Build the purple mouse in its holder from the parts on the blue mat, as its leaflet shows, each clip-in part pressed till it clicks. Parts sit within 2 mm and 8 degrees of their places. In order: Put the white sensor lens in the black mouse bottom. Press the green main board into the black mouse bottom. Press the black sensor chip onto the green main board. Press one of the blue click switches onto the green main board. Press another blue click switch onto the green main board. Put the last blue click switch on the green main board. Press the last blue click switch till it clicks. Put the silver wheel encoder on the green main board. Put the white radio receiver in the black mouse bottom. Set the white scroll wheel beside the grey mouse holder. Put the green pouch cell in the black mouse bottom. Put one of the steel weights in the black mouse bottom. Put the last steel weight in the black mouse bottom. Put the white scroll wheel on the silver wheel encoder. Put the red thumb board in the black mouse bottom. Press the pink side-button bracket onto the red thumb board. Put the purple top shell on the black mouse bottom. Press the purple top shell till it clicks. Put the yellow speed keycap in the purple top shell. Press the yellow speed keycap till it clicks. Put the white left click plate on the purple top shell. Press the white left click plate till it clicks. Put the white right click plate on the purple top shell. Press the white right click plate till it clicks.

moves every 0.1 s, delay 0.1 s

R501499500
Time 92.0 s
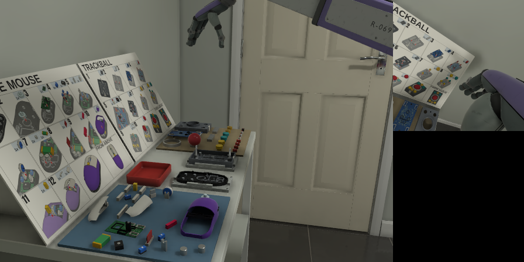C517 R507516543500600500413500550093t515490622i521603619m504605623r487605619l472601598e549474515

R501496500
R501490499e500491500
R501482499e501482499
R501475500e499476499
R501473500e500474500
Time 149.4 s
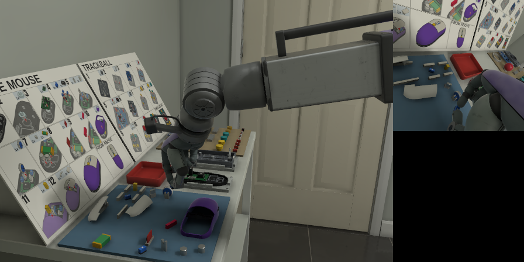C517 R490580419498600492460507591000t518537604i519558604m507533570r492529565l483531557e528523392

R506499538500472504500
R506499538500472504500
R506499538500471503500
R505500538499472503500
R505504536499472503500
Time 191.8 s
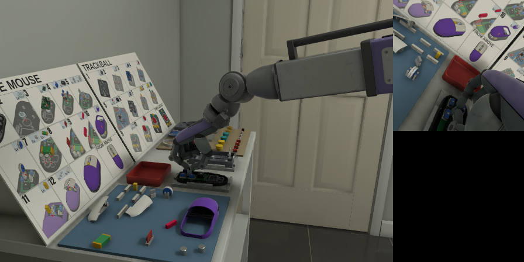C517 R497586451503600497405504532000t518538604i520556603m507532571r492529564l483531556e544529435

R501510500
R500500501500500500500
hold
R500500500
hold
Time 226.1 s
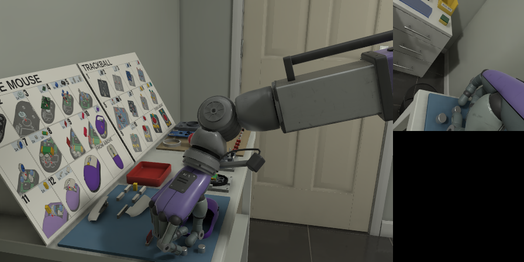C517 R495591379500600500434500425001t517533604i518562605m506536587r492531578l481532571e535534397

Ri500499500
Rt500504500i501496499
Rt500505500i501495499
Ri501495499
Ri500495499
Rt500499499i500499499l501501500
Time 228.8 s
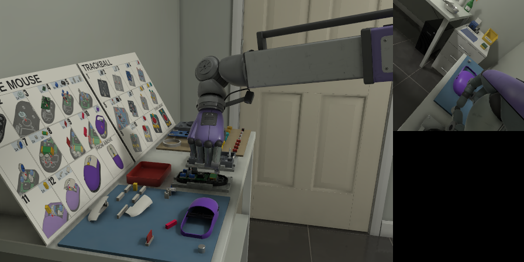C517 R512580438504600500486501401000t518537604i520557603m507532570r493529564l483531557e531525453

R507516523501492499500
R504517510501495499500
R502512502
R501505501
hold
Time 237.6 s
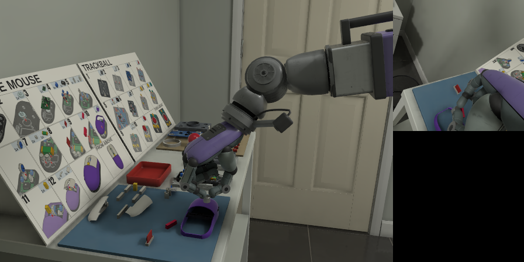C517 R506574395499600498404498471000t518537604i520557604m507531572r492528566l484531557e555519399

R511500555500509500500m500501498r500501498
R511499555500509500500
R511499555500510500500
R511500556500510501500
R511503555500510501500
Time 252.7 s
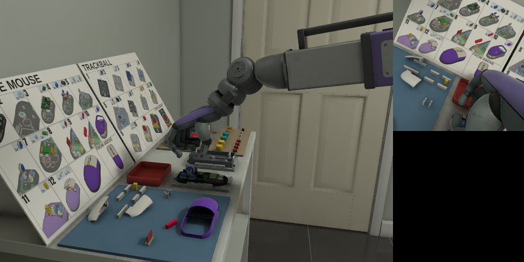C517 R494574438490597478404496528002t518533604i519562604m506536587r491531579l482532570e549523435

R488498450506502499500t500501498i500496498m500499497r500499497l501500498
R488498450506501499500t500501500i499500500m499500500r500500499l500500501
R487498449506501498500t500502500i500499500m499500500r500500499l500500501
R487499450506501498500t500500501i500502501m500501502r500501500
R488502450506501499500
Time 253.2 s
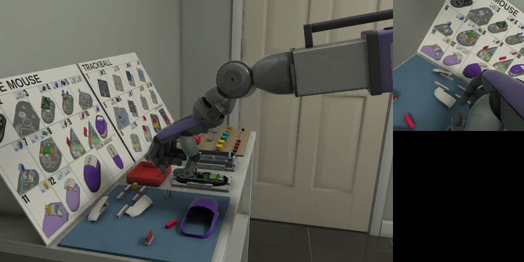C517 R487574412492599489405496530000t518534603i519561604m506536586r491531578l482532570e543521408

R489507452506502499500
R490514459505502499500
R492519469504501499500
R495520479503500499500
R498518487503500499500
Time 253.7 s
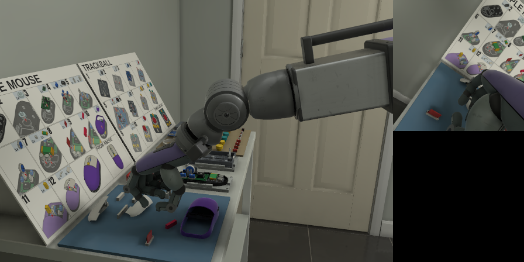C517 R481581391494600499406495533001t518533604i519562604m506536587r491532578l482532570e537525385

R499511493
R500505497
hold
hold
hold
hold
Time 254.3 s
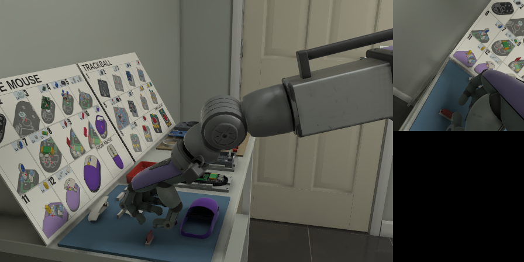C517 R481585388495600501406495532001t518533604i519562604m506536587r491532578l482532570e535530381

hold
R501498502
hold
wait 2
R501504498
R500508496
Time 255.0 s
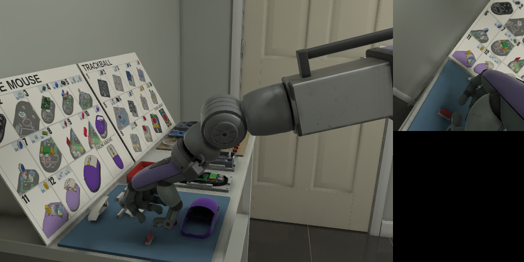C517 R481585389495600501406495532001t518533604i519562604m506536587r491532578l482532570e535530381

R500509497
R500508499
R501507500
R501506501
R501504501
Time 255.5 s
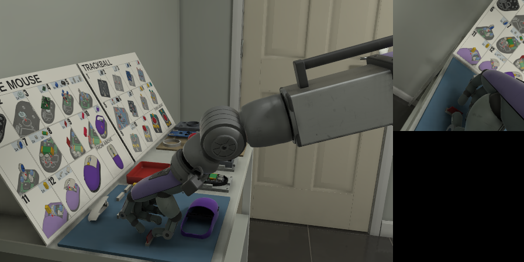C517 R480590388495600501406495532001t518533604i519562604m506536587r491532578l482532570e535534380

hold
R501500500
hold
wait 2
Rt500503500i500497500
Rt500505500i500496499
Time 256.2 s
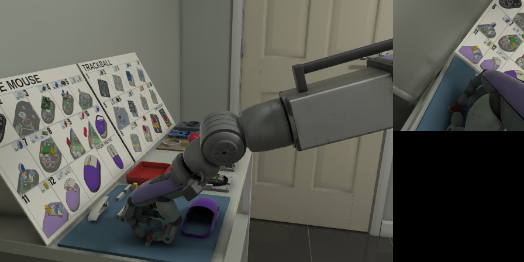C517 R481591388495600501406495532001t518533604i519562604m506536587r491532578l482532570e535535380

Ri501496499
Ri501496499
Rt500502500i501496499
Ri500496499
Rt500502500i500497499
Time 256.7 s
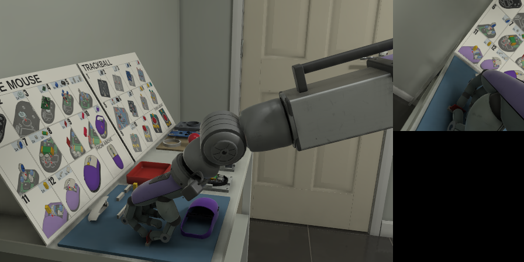C517 R481591388495600501406495532000t518539604i520556603m506536587r491532578l482532570e535535380

Rt500499499i499500500
Rt500501498i500498499m500499498r500499498l501500499
Rt501503497i501496498m500498496r500499496l501499496
Rm500498496l502499496
Rt500504498i501496498m500498496r500499496l502499496
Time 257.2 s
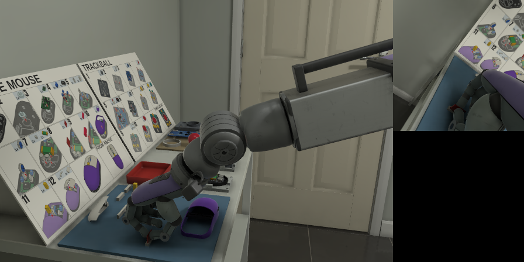C517 R481591388495600501406495532000t518539603i520554602m506535585r491531577l482532568e535535380

R501496501m500498496r500499496l502500496
R501492501500498501500t500505498m500499496r500499496l501499496
R502486502500495501500m500499496r500499496l501499496
R503480503500492500500i500496498m500499496r500499496l500500497
R506478510500486499500m500499496r500499496l500500498
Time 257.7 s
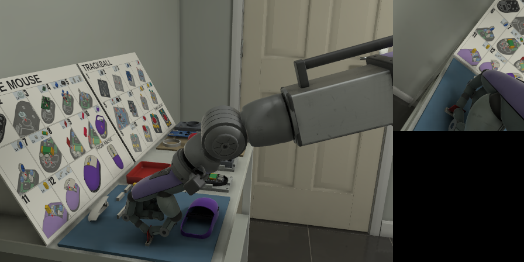C517 R481588388494600501405494529000t518540603i520553602m506533579r492530571l484530561e535533381

R512479522500479499500m500499496r500499496l500500498
R517485533500474500500m500499496r500500496l500501498
R519492538499472501500m500500496r500500496
R520497539499471500500
R520499539500471500500m500501498r500500497
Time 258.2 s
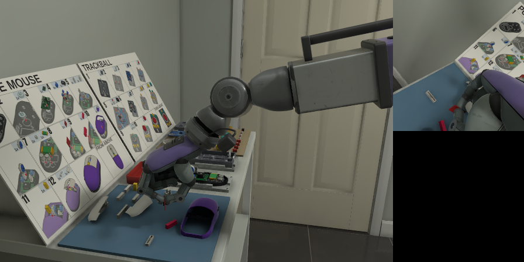C517 R487580400495600500400495492000t517540603i520553602m507532572r492529566l483531557e541526400

R520499540500471500500
R520499540499472500500
R521500540499472500500
R521500539500471499500
R520500539500471499500
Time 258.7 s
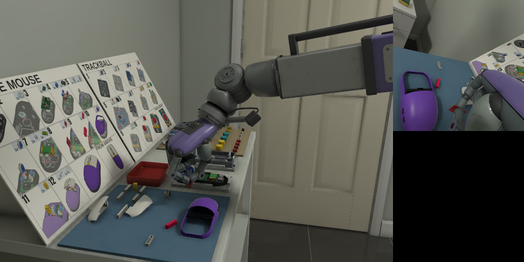C517 R497580420495600497418494443000t517540604i520553602m507533570r492529565l483531557e542526429

R520500540500472499500
R519502538500473499500
R518505535500474498500
R514510527500479498500
R508514515500487499500
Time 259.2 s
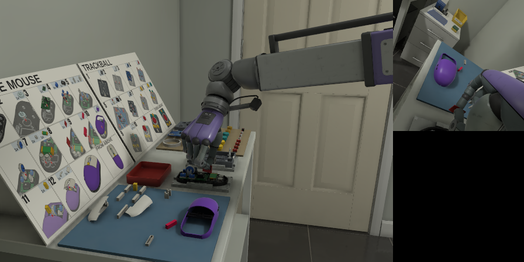C517 R507581439496600495456494411000t517540604i520553602m507533570r492529565l483531557e538527454

R504513505500494499500
hold
hold
hold
hold
hold
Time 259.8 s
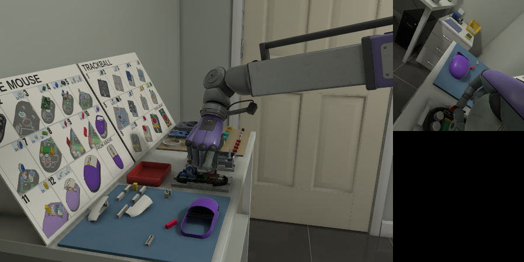C517 R509585443498600495467495406000t517540604i520553602m507533570r492529565l483531557e535531459

R501500500
R501500500500499500500
hold
hold
R501499500499501502500
R501500500498501504500
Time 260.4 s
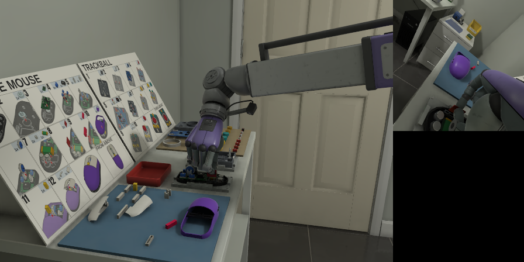C517 R509586443498600495467495406000t517540604i520553602m507533570r492529565l483531557e535531459

R502501500499501506500
R502502499502501506500
R502501500505500504500
R501501501508500500500
R501500501509501498500
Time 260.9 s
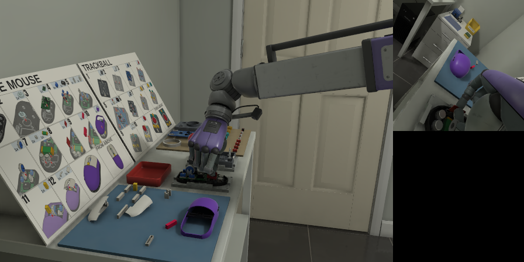C517 R509587443490600498467495406000t517540604i520553602m507533570r492529565l483531557e539532458

R501500501509501498500
R501501501
R501502501
R503502501t502505497i501497498m500500499
R504501500
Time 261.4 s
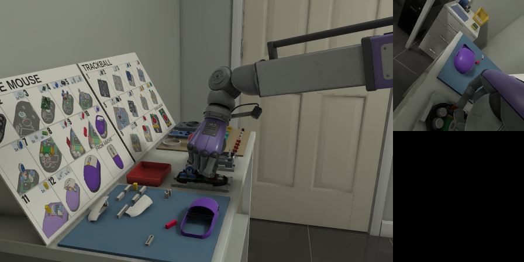C517 R509588444493599508466505406000t517540604i520553603m507533570r492529565l483531557e538530453

R502500500500500497500
R501501501499500494500
R499502501496500494500
R499502501495500495500
R500501501496500497500
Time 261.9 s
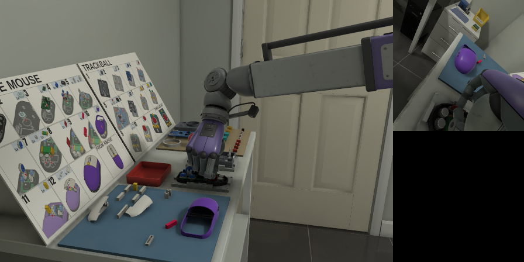C517 R509588444500600505466504406000t518540603i520553602m507533570r492529565l483531557e536531454

hold
hold
R500499500
R500497500
R499497499
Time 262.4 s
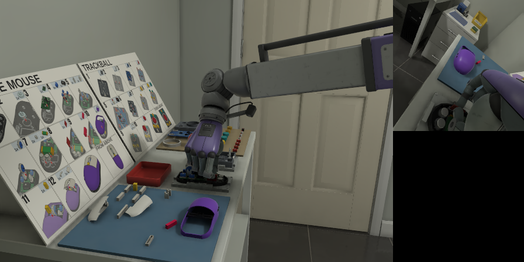C517 R509588444502600502466503406000t519541603i520553602m507533570r492529565l483531557e534532456

hold
R500500499
R501501500
R501502500
R501502500
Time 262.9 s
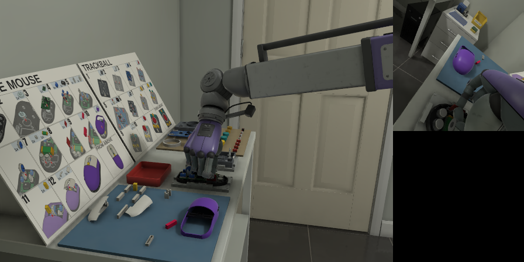C517 R509589444502600502466503406000t518541603i520553602m507533570r492529565l483531557e534532456

hold
hold
R501499500
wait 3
Rt500503499i500498499r500500499
Rt500501500i500499500r500500499l501500500
Rt500499500i500501500r499500500l499500500
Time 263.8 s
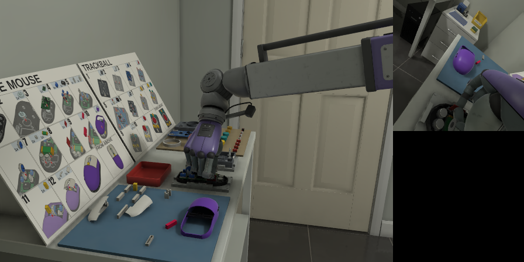C517 R509589443502600502466503406000t518540603i520553602m507533570r492529565l483531557e534532456

Rr499500500l499500500
Rt500498500i500501500r501500500l500500501
Rt500498501i500501500r501500500l501500500
Rt500495500i500504501
Rt499491501i499508502m500501507r499500503l500500506
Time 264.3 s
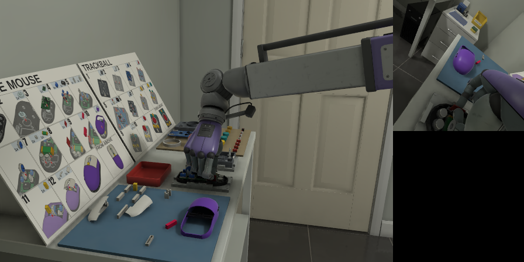C517 R509589443502600502466503406000t518539603i520555603m507533570r492529565l483531557e534532456

Rt500491502m500502509l500500508
Rt500497501i499504501m500502509r499501509l500499508
R501496500500503500500t500502500i499501500m500502508l500501507
R501489500500510500500i499500500m500502507r500502506
R500483498500517500500m500501506r500501503l500502504
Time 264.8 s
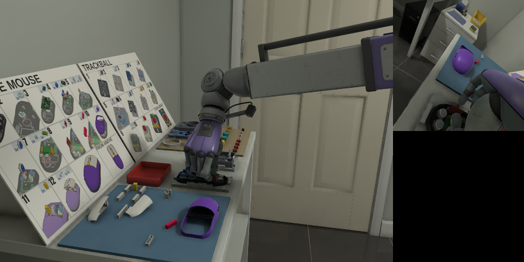C517 R509588444502600502463503407002t518532604i519563604m507535582r491530575l482531566e534532456

R500483495500523500500m500501503r500501502
R499485493500527500500l500501502
R497488490500529501500m499501501r500501501
R496491488500530501500l500500501
R496494487500530501500m500500501
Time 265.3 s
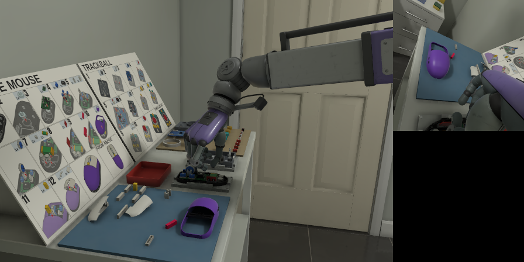C517 R507581440503600501426503433001t518533604i518563604m506536586r491531578l482532569e543525448

R496496486500529501500l500500501
R495498485500529501500
R495498486500529501500
R495499485501529501500
R496499485501529501500
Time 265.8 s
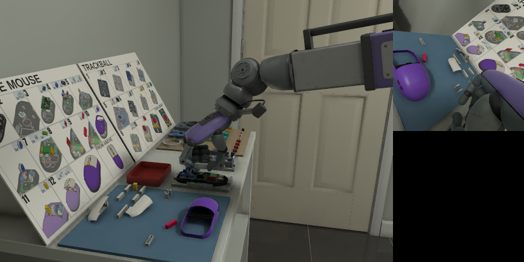C517 R504579433502600499402502481001t518533604i518563604m506536587r492532578l481532570e551523432

R496499485501529501500
R495499485501529500500
R495500485501529500500
R495500486501529501500
R495500486501529501500
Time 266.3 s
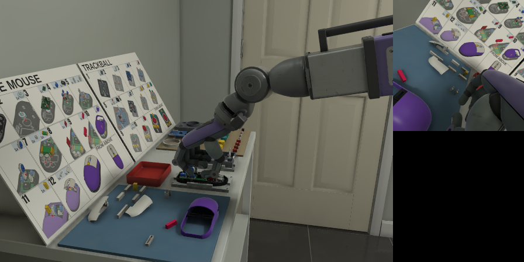C517 R501579425501600499406502534001t518533604i518563604m506536587r492532578l481532570e551523413

R495499485500529500500
R495499485500529500500
R495500486501529500500
R495500486501530499500
R495500486501530499500
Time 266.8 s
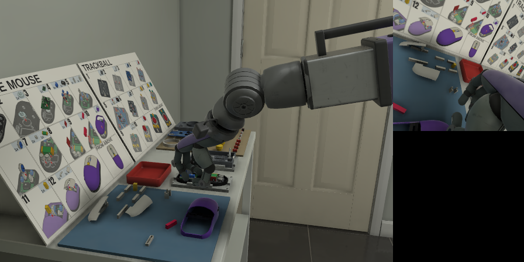C517 R498579417499600498436501577001t518533604i518563604m506536587r492532578l481532570e545523396

R495499486501529499500
R495499486500529499500
R495500486500529499500
R495501486500529500500
R495502486500530499500
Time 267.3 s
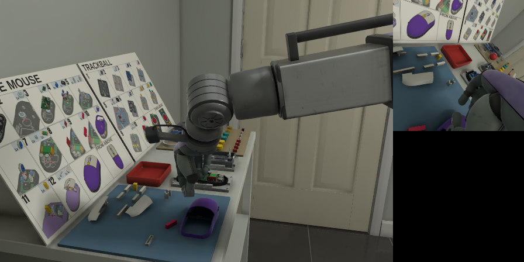C517 R495579409499600499484501599001t518533604i518563604m506536587r492532578l481532570e530524382

R495503486500529499500
R495504486500529499500
R496505487500529499500
R496506487500529498500
R496508488499529498500
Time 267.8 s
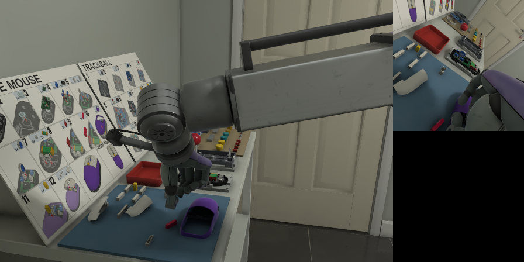C517 R492582402498600501537500593001t518533604i518563604m506536587r492532578l481532570e513526375

R496509489499529499500
R497508492499525499500
R499504496499514499500
hold
hold
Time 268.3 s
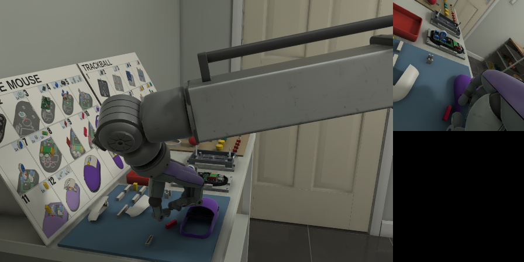C517 R490585398500600501569500572001t518533604i518563604m506536587r492532578l481532570e499530375

R501499500
R500501500t500497500i500503500
R499505502t500494500i499506501
R498508503
R499509502
R500508501
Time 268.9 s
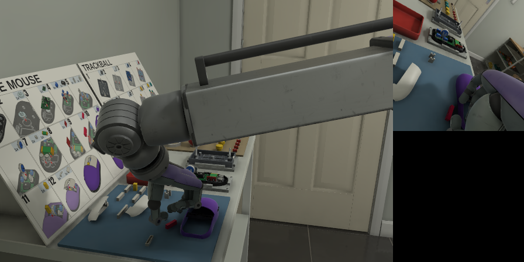C517 R490588398500600500569500572009t518528604i518568605m506536587r492532578l481532570e498532375

R501507500
R501505500
R501503500
R501501501
hold
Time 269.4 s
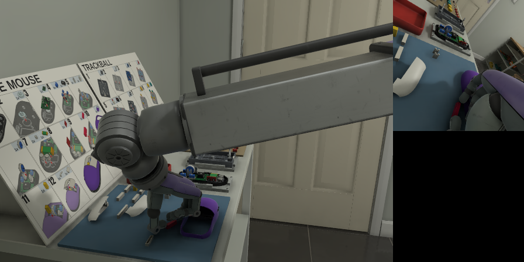C517 R490591398500600500569500572010t518527604i517568605m506536587r492532578l481532570e498535375

hold
R501499500
hold
Rt500503500i501497500
Rt500505500i501495499
Ri501495499
Rt500499500i500499500
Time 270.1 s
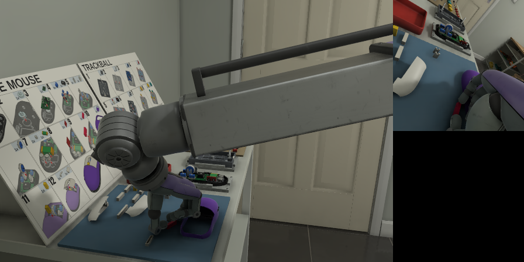C517 R489592399500600500569500572006t518530604i518566605m506536587r492532578l481532570e498536375

Rt500501499i500497499m500499498r500499498l501500499
Rt500503498i500496498m500498496r500499496l502499496
Rt500504498i500495498m500498496
Rt501505498m500498496r500499496l501499496
R501498501500499500500m500498496r500499496l501499496
R501495501500497500500t500505498m500498496r500499496
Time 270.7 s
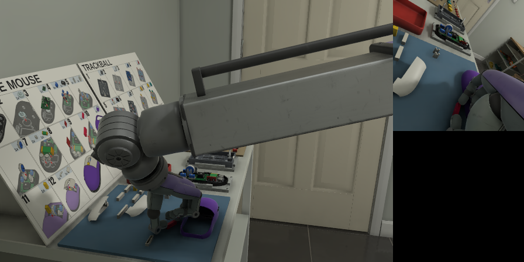C517 R490592399500600500569500572004t518530604i518564605m507534582r492530574l483531565e498535375

R502491501500495500500i501496498m500499496r500499496l501500497
R502485501500493500500t500505499i501494498m500499496r500499496l501500497
R503481504500488501500
R505481510501480501500i501494497m500499496r500499496l501500497
R508484516501474500500
